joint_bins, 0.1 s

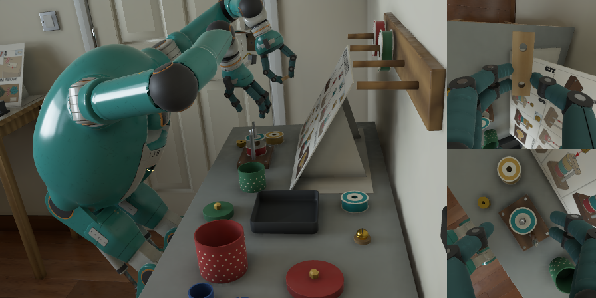R joints 124 60 -64 123 -83 78 -60, 434 -3 911, 16 34 -93, 90 -44 0, 72, tips 0 -45 146, 12 44 146, -12 44 147. L joints 140 90 -85 126 -85 82 71, 495 224 942, 38 -2 -92, 92 7 38, 18, tips 0 18 145, 12 -17 145, -12 -17 146. Torso joints 313. Base. Camera 735 -1157 1287, -30 88 -38, 95 27 -12

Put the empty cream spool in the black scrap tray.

126 128 129 129 127 128 129 147 128 128 128 128 128 128 128 128 128 128 128 128 128 128 128 128 7 128 128 128 128 128 128 128 128 128 129 128 128 128
